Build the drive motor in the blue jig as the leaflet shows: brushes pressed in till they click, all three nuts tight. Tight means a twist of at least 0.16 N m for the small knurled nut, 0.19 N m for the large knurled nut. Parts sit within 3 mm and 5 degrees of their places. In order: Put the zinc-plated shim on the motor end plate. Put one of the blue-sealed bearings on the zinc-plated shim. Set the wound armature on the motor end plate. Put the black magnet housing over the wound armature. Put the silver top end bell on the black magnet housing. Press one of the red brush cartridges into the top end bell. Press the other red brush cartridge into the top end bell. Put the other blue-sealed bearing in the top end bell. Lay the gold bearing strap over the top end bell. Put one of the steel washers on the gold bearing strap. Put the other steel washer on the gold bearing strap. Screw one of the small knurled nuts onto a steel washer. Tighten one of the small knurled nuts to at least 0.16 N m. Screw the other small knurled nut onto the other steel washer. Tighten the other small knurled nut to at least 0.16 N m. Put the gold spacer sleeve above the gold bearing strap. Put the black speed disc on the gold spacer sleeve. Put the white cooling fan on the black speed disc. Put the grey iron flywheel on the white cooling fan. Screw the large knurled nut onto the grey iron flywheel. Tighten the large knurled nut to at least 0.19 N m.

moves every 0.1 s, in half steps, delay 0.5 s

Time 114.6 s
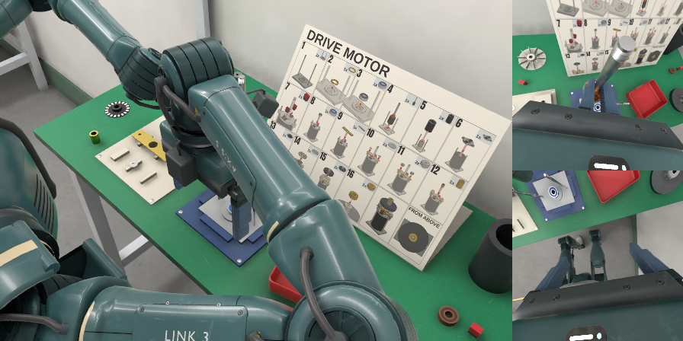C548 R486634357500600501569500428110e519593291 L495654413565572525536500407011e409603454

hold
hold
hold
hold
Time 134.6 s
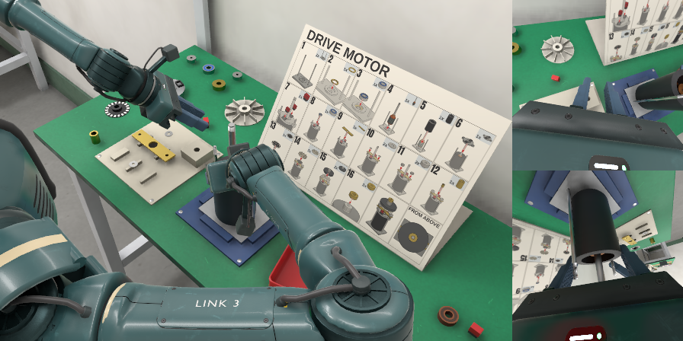C548 R491669407482572567404501473078e524608302 L474674446568571520527501404026e373613468

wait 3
R500494496
hold
R502494496
R500490500502500500500
hold
R498490500
hold
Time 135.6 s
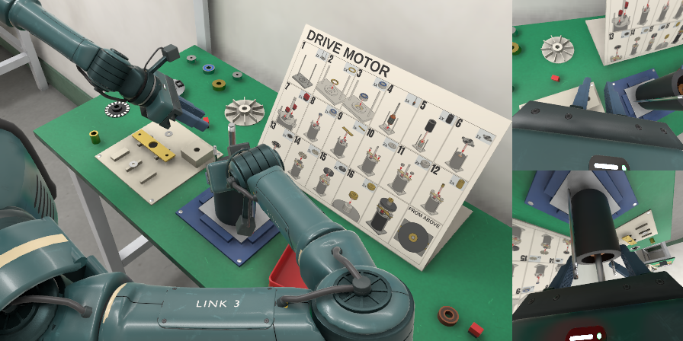C548 R491669407482572567404500473078e524608302 L474674446568571520527500404026e373613468

R498492498
R498494496
R500498496
R500498498
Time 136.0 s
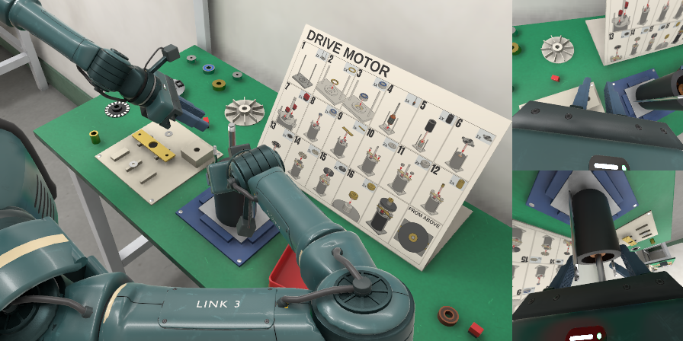C548 R492669407482572567404500473078e524608302 L475674446568571520527500404026e373613468

R500496498
hold
R500494498
hold
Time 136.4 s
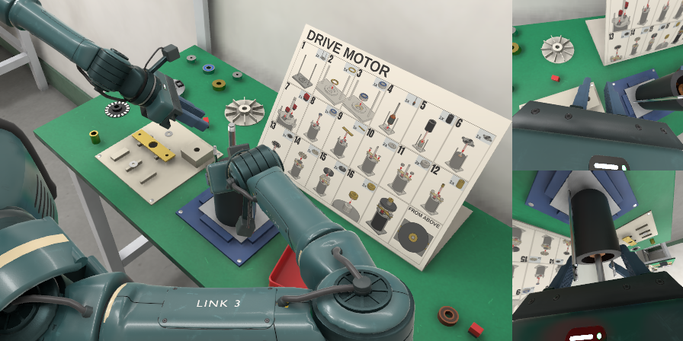C548 R491670407482572567404501473078e524609302 L475674446568571520527500404026e373613468

R498500500500500498513
hold
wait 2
R502500496 L497496510500502500500
R503490492 L489492527500508502500
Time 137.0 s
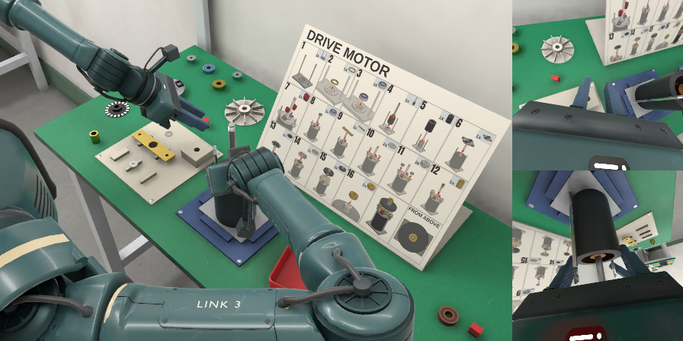C548 R491670407482572567404501473078e524609302 L474674446568571520527501404026e373612468

R510484479 L479486552498514504540
R520484460 L469478575499522508540
R539492448 L465476590499526508540
R559504446 L465482592499526506540e449476491
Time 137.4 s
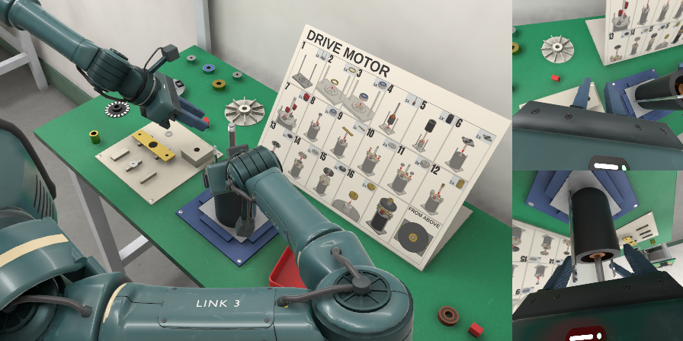C548 R491670407482572567404501473091e524609302 L474674446568571519527501404026e372612468

R571514451 L465496592501526506540
R574520460 L467508588501526506540
R571518483e494510481 L464522586501526508532
R564518514 L466532586501526508500
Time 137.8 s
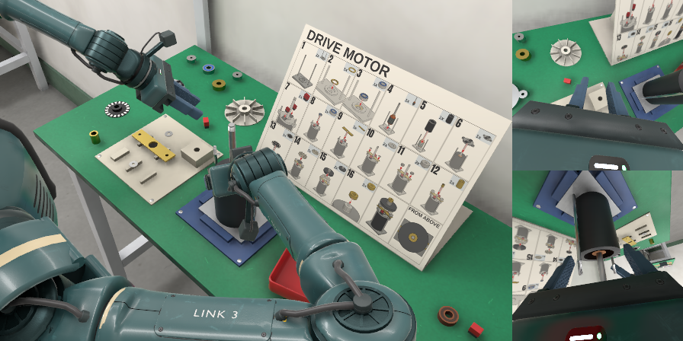C548 R494667401483572567404502473091e523609292 L469671458567574511515501401042e360607467

R542512538500500500500 L466544586501524508500
R511506551 L468554584503524506500
R494502543 L470558577503522506500
R494498523 L471558573503520506500
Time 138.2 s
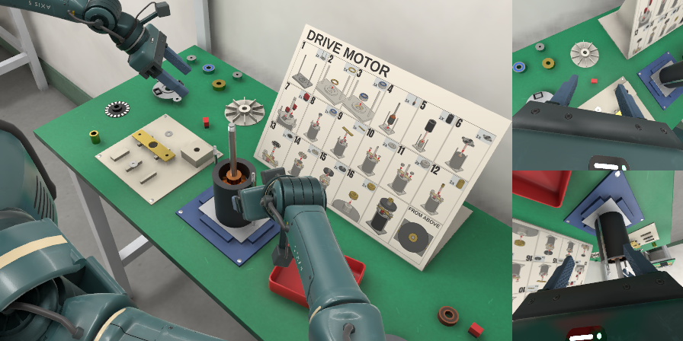C548 R509670392482572567404501473091e520613282 L462671477564577499497500400078e354610467

L478550559502516504500
R500500500 L489538531
L497522510502502502500
hold
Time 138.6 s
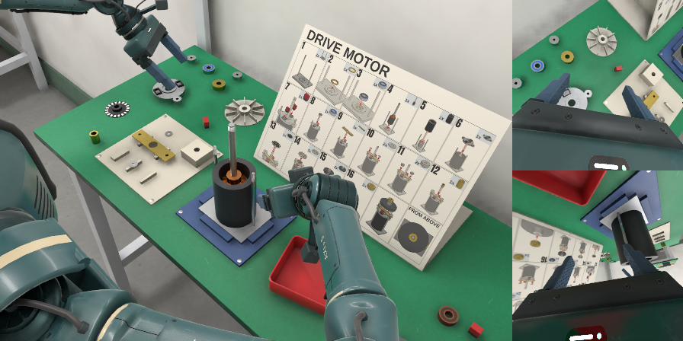C548 R515672400482572567404501473091e523613291 L454681495559580488480500402097e358618468

hold
L500500500
hold
hold
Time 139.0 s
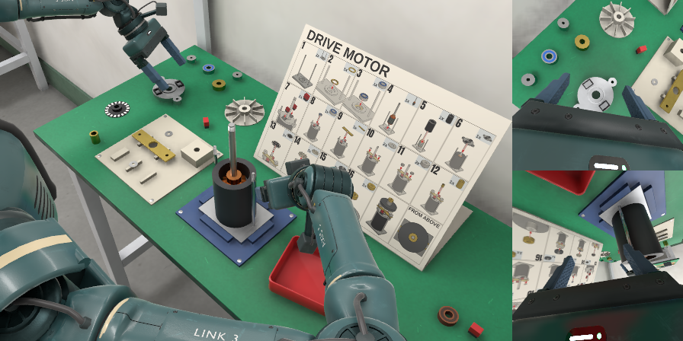C548 R515672401482572567404501473091e523613292 L450690504555582483471500404097e364624468

hold
hold
hold
hold
R502500500
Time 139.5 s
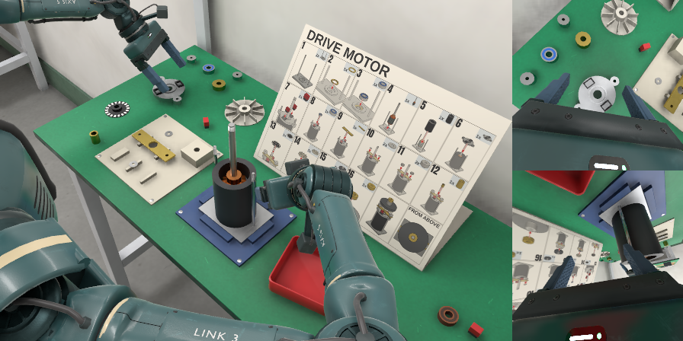C548 R515672401482572567404501473091e523613292 L450691504555582484471500404097e364624468

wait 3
L490508499
L481516496
L481530496
L488536497
L496532500
L500520500
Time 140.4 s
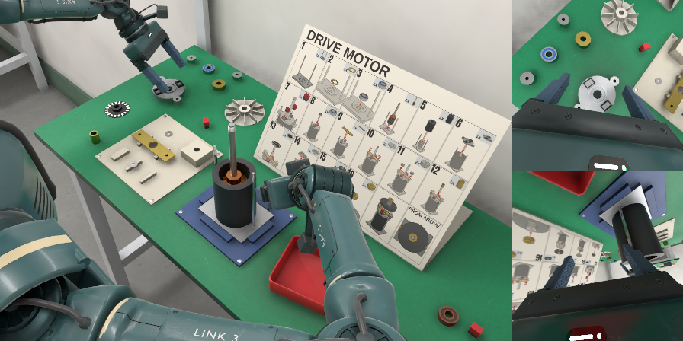C548 R515672401482572567404501473091e523613292 L450691504555582484471500404097e363624468

L500510500
hold
hold
L500498500500500500460
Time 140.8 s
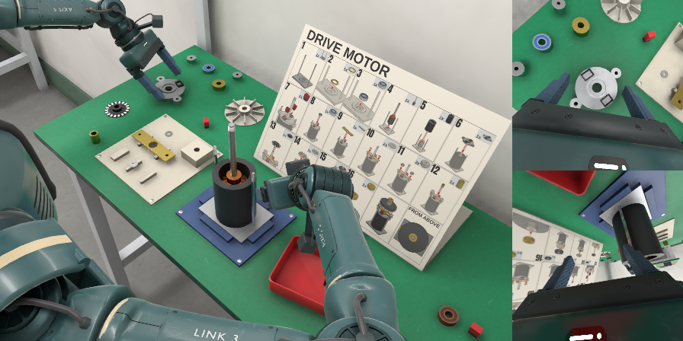C548 R515672401482572567404501473091e523613292 L447698504555582484471500404097e362627468

L500498500500500500460
L500500500500500500460
L500500500500500500460
L500500500500500500490
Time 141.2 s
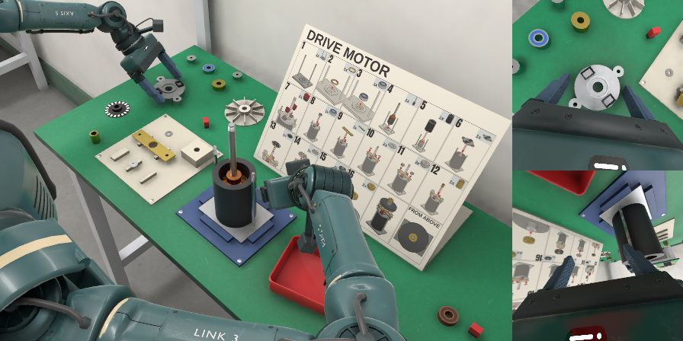C548 R515672401482572567404501473091e523613292 L447699504555582484471500404097e362627468

L500500500500500500490
L500500500500500500490
hold
hold
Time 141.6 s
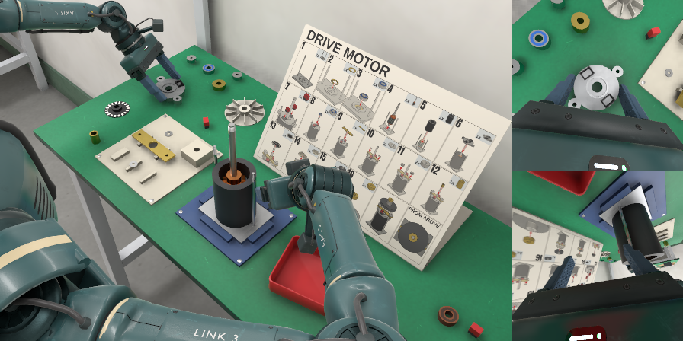C548 R515672401482572567404501473091e523613292 L447699504555582483471500404079e362627468

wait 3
L500490500
L502476496e494482501
L507458473500498498500e478470500
L514446444500496498500e470460501
L520440422500494500500e463460496
L523438411498494500500e469460495
L525440405498494500500e475460494
L526440403498494500500e487458495
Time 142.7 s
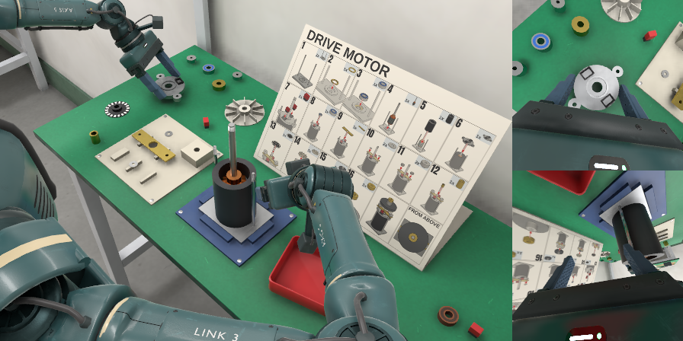C548 R515672401482572567404501473091e523613292 L448694502555582484472500404079e360624468

L528440401498494500500
L526440401498494500500
R500500500 L524440401500494500500
L526440401500494498500
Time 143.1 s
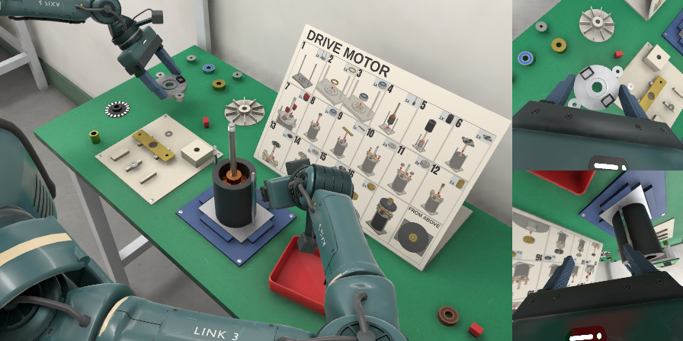C548 R515672401482572567404501473091e523612292 L452682484556582487476500403079e353615467

L526440401498494498500
L526442403498494500500
L526440403498492500500e543448492
L526440403500492500500e549440487
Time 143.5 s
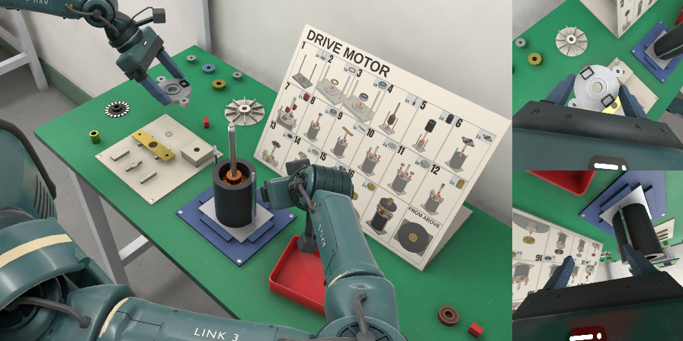C548 R515672401482572567404501473091e523613292 L458669464557582489481501402079e353607466

L524440403500494500500e553440483
L526440403500494500500
L527442405500494500500
L527444405498494500500
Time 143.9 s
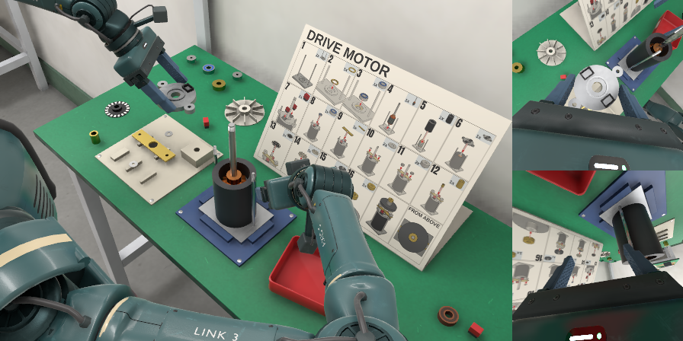C548 R515672401482572567404501473091e523613292 L464656443558581492486500401079e360598465

L527446411498494500500
L526454423500494500500e556446458
L523478449
L518498478500498498500
